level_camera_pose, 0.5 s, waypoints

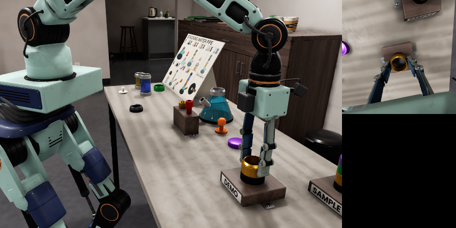R 195 334 588, 0 100 0, 36 0 -93, 54. Base. Camera 1192, 0 35 94, 100 -1 0
R549583397500600500536500407054 B500500500

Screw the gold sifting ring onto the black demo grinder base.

R548584397500600500436500423044
